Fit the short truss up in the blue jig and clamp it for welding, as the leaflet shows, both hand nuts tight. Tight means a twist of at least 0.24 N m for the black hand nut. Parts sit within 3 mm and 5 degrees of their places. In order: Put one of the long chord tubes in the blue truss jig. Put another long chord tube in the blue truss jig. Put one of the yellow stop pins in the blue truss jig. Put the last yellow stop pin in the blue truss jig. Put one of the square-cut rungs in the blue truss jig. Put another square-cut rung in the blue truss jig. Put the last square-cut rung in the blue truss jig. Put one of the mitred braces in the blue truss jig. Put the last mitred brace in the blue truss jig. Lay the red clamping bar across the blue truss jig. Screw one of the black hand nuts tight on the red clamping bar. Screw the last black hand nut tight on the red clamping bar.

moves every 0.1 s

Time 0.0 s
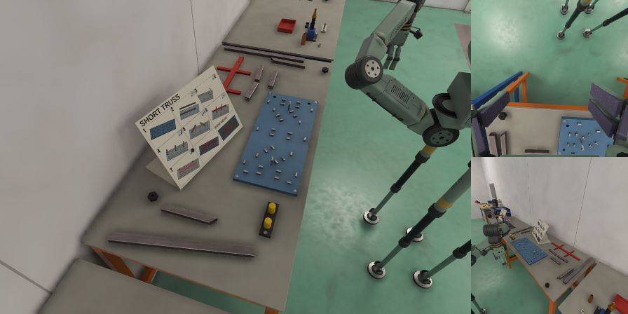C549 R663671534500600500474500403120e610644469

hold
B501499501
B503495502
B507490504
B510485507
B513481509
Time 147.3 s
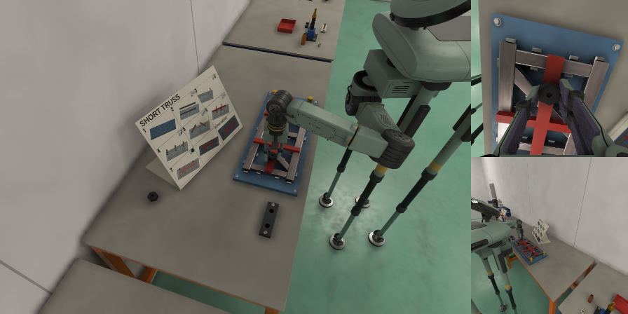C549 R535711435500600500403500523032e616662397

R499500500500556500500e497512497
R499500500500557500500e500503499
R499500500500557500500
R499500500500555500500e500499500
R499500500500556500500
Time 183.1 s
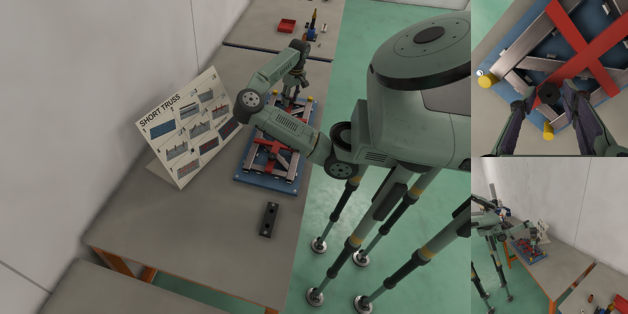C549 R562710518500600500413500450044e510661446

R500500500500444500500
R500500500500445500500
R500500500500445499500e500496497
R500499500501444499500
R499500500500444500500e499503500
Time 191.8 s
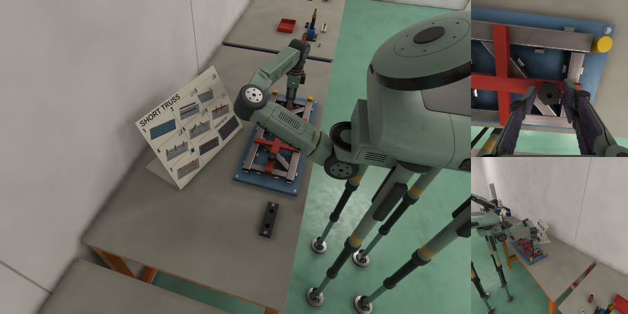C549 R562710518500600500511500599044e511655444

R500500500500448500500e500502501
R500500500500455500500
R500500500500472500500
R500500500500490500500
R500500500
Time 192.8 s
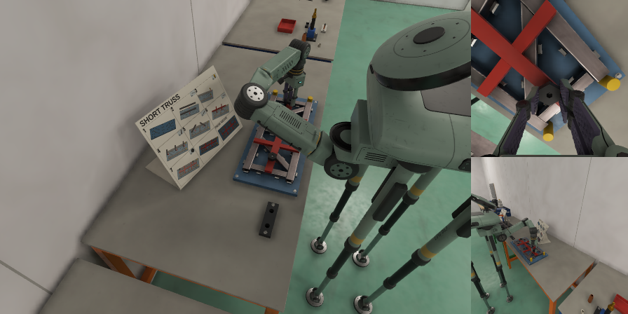C549 R562710518500600500458500591033e512653443

hold
hold
hold
R500501500500524500500e496512503
R500501500500547500500
R500501500500554500500
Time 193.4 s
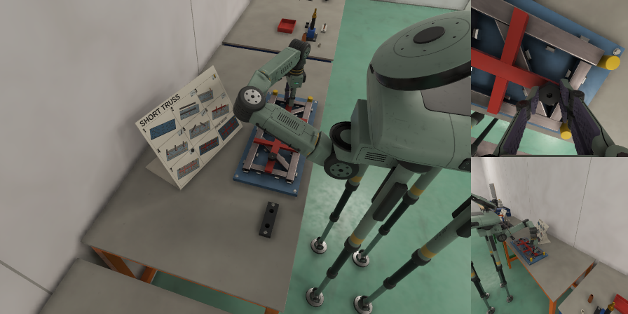C549 R562710518500600500491500600032e511657445

R500501500500555500500
R500501500500555500500e496521506
R500501500500556500500
R500501500500555500500e499507502
R500501500500556500500e501499501
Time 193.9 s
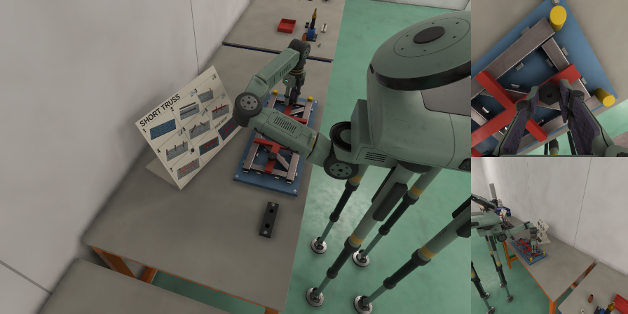C549 R562710518500600500587500549032e509665447

R500501500500555500500
R499501500500555500500e500497498
R499501500500555500500
R499501500500556500500e500503501
R499501500500555500500e501495499
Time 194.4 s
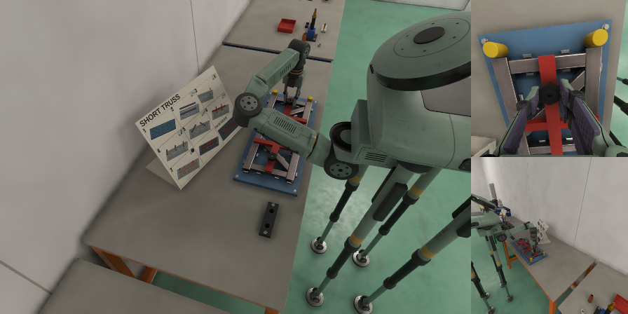C549 R562711518500600500586500450032e509666447

R499501500500555500500
R499501500500556500500e499505501
R499501500500554500500e500498499
R499501500500555500500
R499501500500555500500e500500500
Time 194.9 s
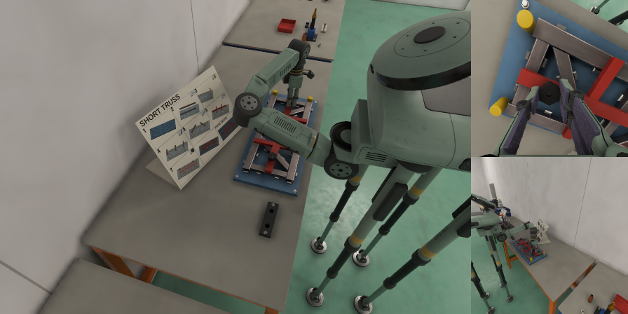C549 R562711518500600500499500400032e509666447

R499501500501555500500e501496499
R499501500501555500500
R499501500501555500500e500499499
R499501500501556500500
R499501500501555500500e499506501
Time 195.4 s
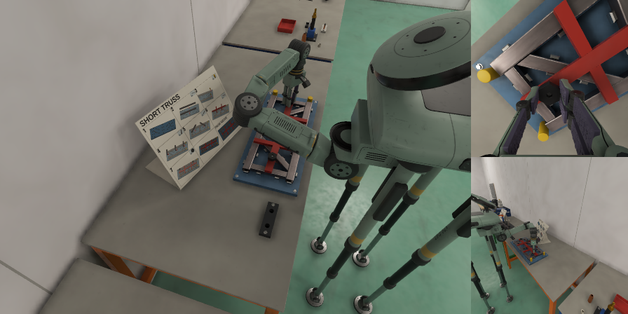C549 R562711518500600500413500451032e509665447

R499501501500554500500e500498499
R500501500500550500500e501495499
R499501500500543500512
R499500500500526500500
hold
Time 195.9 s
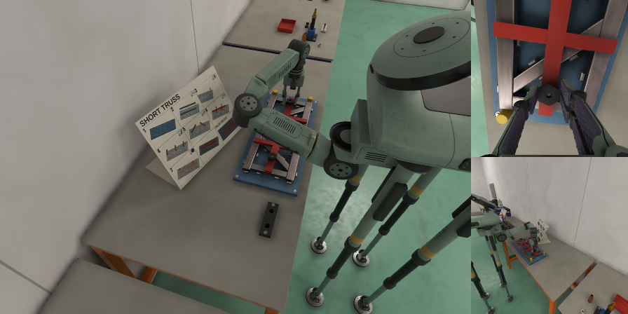C549 R562711518500600500402500519037e509666447

hold
hold
hold
R501500500500477500500
R501500500500454500500
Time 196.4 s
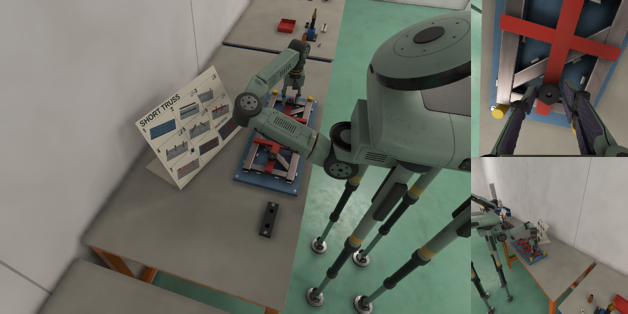C549 R562711518500600500400500507044e509665447

R500500500500445500500
R500500500500445500500
R500500500500445500500
R500500500500444500500
R499500500500445500500e502492497
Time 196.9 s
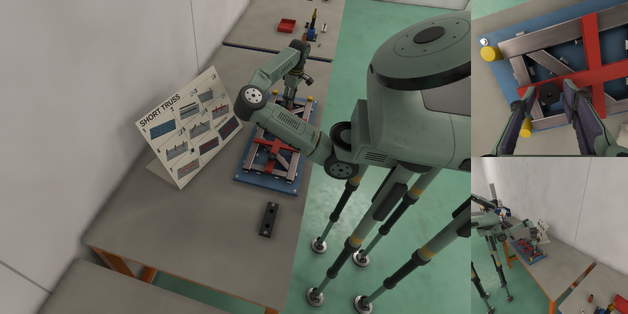C549 R562711518500600500452500412044e511656444

R499500500500445500500e500499499
R500500500501444500500e500498498
R500500500501444500500e499501499
R500500500500445500500
R500500500500446499500e500501501
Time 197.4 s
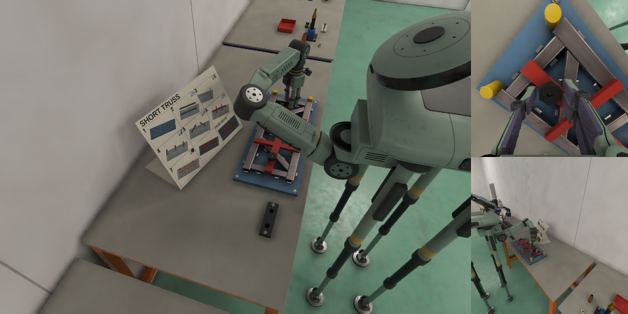C549 R562711518500600500552500415044e511655444

R500499500500445500500e500501500
R500500500500445500500e500502501
R500500500500445500500e500500500
R500500500500444500500e501497500
R500500500500446500500e500501501
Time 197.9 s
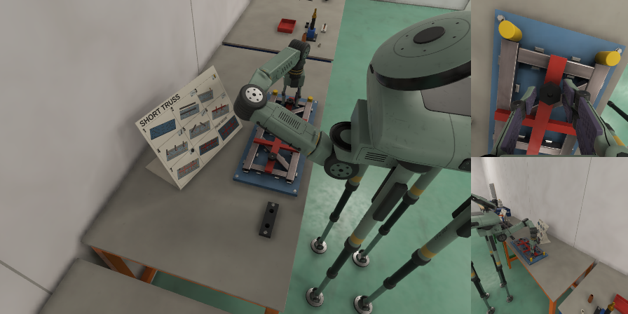C549 R562711518500600500600500503044e511655444

R500500500500445500500e500500500
R500501500500445500500e499503501
R500500500500446500500
R500500500500446500500e500502501
R500499500500445500500e500502501
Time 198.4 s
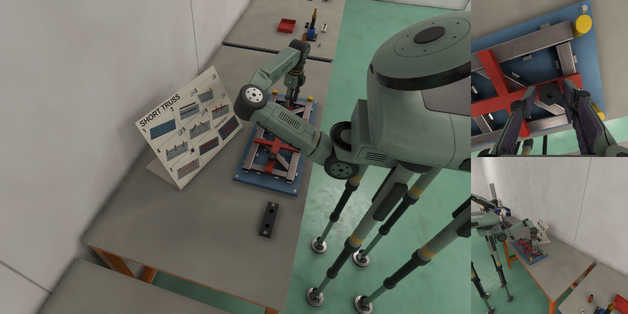C549 R562711518500600500548500587044e511655444

R500500500500444500500e499502500
R500500500500447500500e500500500
R501501500500454500500
R500500500500463500500
R500499500500479500500
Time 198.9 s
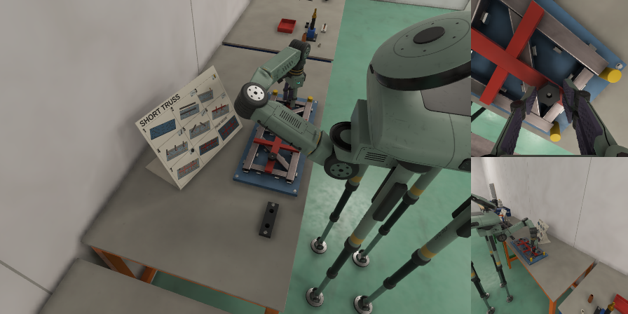C549 R562711518500600500468500595044e512653443

hold
hold
R500500500500500500479
hold
hold
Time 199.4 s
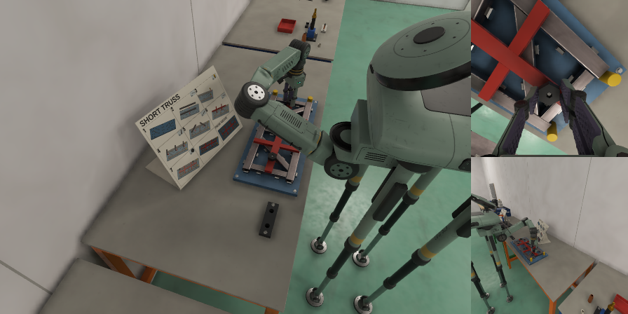C549 R562711518500600500465500594033e512652443

R500501500
hold
hold
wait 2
R500501500500523500500e496512503
R500501500500547500500
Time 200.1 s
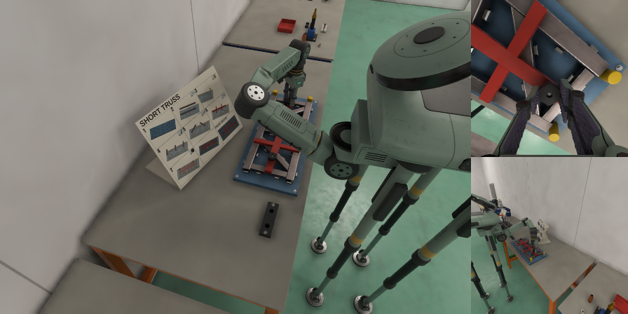C549 R562711518500600500469500595032e512654444

R500501500500556500500
R500501500500556500500
R499501500500556500500
R499501500500557500500e496520505
R499501500500555500500
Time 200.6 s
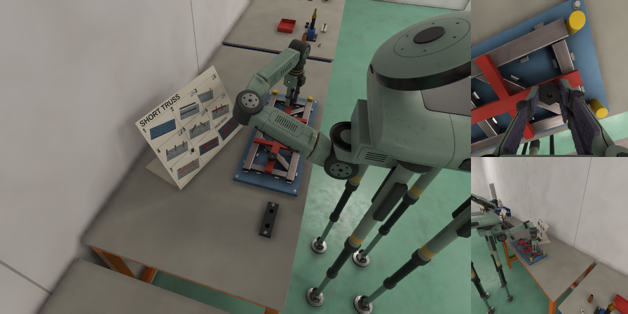C549 R562711518500600500573500569032e510663446

R500501500500556500500e499504501
R500501500500555500500
R499501500500555500500e500503501
R499501500500556500500e501496499
R499501500500555500500
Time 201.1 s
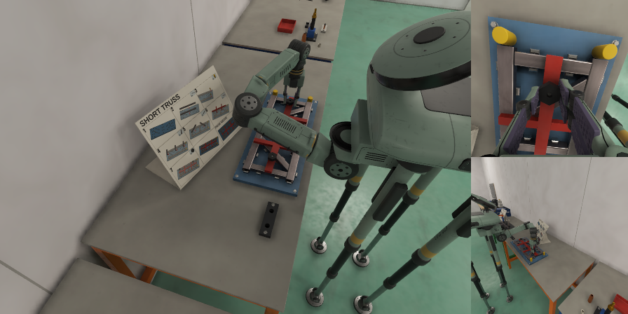C549 R562711518500600500596500471032e509665447

R499501500500555500500e500504502
R499501500500555500500e501498500
R500501500500555500500
R499501500500555500500e500499500
R499501500500556500500e501496500
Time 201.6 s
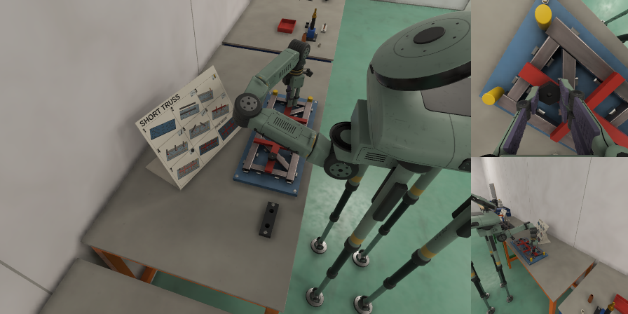C549 R562711518500600500533500406032e509665447

R499501500500554500500
R500501500500555500500e500498499
R500501500500556500500
R500501500501556500500e500505502
R499501500501555500500e500498498
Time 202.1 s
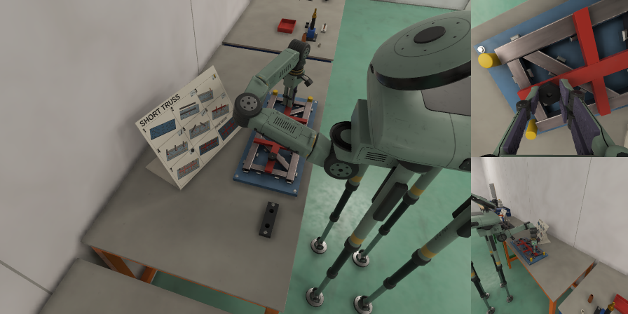C549 R562711518500600500428500431032e509666447

R500500500501555500500
R500500500500556500500e499507502
R500500500500556500500
R500500500500551500500
R500500500500532500500
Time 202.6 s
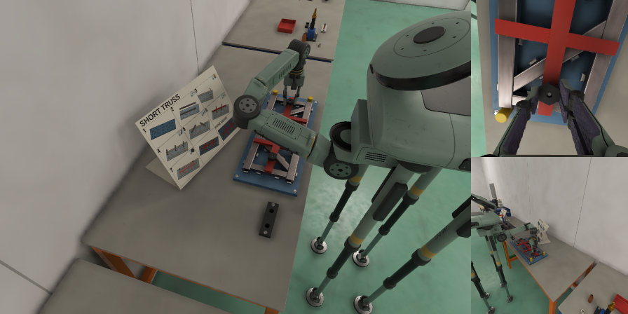C549 R562711518500600500401500516032e509669448

R500500500500512500500
hold
hold
R499500500500502500510
hold
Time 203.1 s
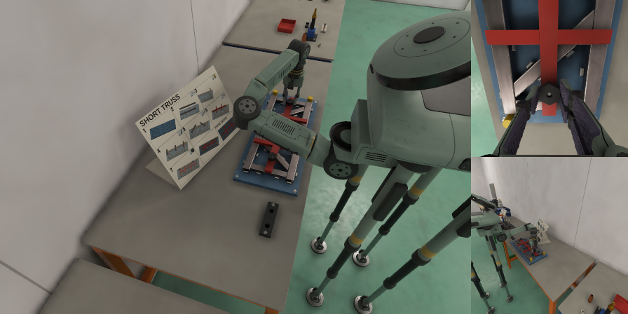C549 R562711518500600500405500533033e509670448

hold
hold
hold
hold
R500487500e502487498
R500472500500500500540e505470495
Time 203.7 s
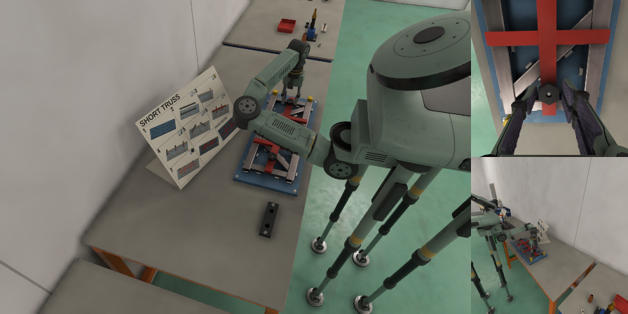C549 R562709518500600500406500534043e509668448

R501458499500500500540e508465495
R501451499500500500540
R501449496500500500540
R502450492500500500540
R504453483500500500537
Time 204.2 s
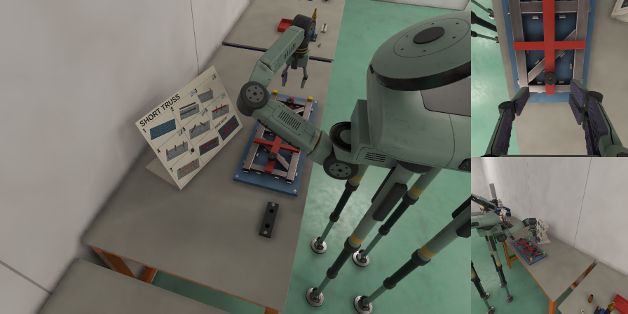C549 R563686517500600500406500534067e514652446

R507460473
R509477464
R510491459
R508499463
R506501470e494498481
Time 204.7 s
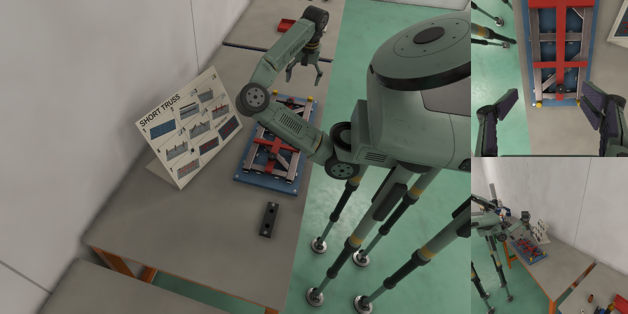C549 R567672498500600501406499534100e512647436

R504501485
hold
R500501500
hold
hold
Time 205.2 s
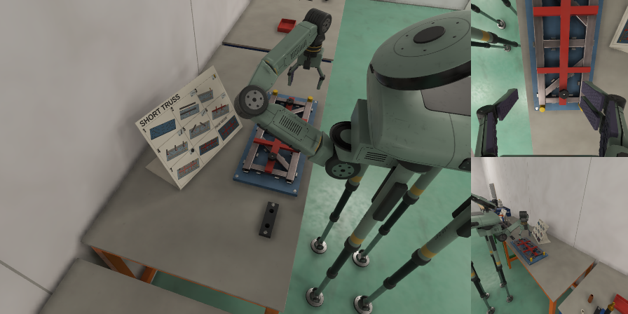C549 R568672494500600500406500534100e511646433

hold
hold
hold
hold
hold
